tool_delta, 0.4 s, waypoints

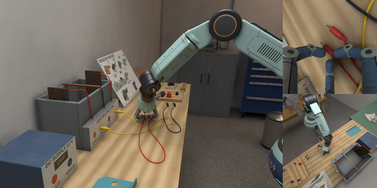R 23 453 1031, -6 83 55, 6 56 -83, 19, tips 0 -18 133, 15 8 132, -16 9 132. Camera 470, 0 31 95, 100 -1 0

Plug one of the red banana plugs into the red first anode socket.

R500507514500500500501t500499499i500500500m500500500
